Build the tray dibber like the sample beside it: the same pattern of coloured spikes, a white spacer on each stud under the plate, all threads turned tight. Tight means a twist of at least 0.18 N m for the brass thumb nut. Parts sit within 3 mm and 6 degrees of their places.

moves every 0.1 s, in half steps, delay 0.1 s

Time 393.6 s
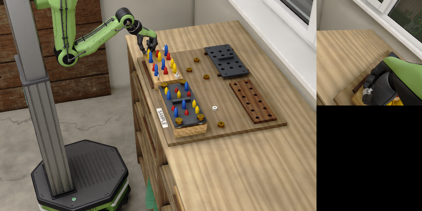C538 R480749678500600500587500550013t514530624i523558625m506558625r490542559e397728640

Rt500496500i500505500m500505500
Rt501496500i500510500m500508500r500499503
Rt501498500i500510500r500499505
Ri500509500r500499506
Ri500503500
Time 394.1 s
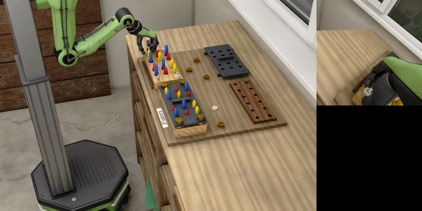C538 R480749678500600500587500550027t515526624i523569625m506567625r490540563e397728640

R500496500i500499500
R500482500i500497500r500500501
R500464500500498500500r500500501
R500448500
R500442500500498500500
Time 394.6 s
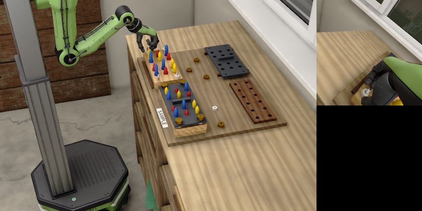C538 R480742678500600500586500550026t515526624i523568625m506567625r490540566e400728642

R501444502500498500500
R501452502
R500470500500498500500
hold
hold
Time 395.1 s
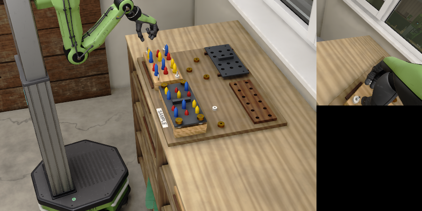C538 R480732678500600500586500552026t515526624i523567625m506567625r490540566e406729645

hold
B500500495
B500500480
B500500462
R499500498 B500500450
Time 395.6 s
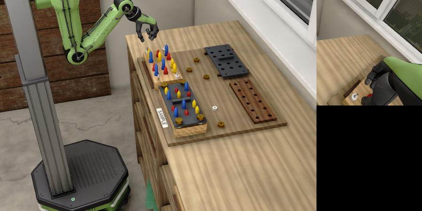C538 R480732673500600500588500547026t515526624i523567625m506567625r490540566e405729643

B500500448
B500500457
B500500475
hold
R501500502
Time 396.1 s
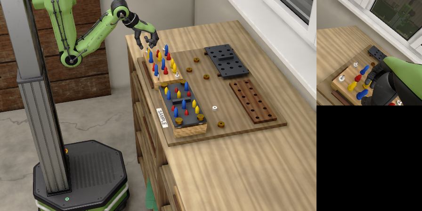C538 R480732659500600500593500535026t515526624i523567625m506567625r490540566e401729640

hold
hold
hold
hold
R500476500
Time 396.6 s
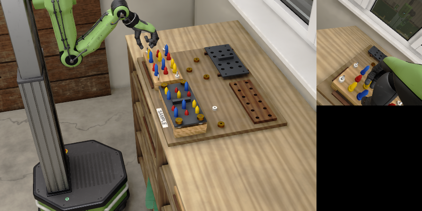C538 R480732660500600500593500536026t515526624i523567625m506567625r490540566e402729640

R505454494500502500500
R522462476500514500500
R538484459500526500500
R547502448500534500500
R551512442500536500500
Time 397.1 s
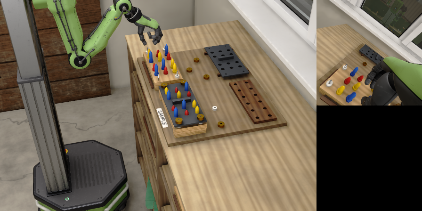C538 R488726651500600500599500517026t515526624i523567625m506567625r490540566e413728631

R553516440500536500500
R554516437500536500500
R557516434499536498500
R559518432500536500500
R560518431500536500500
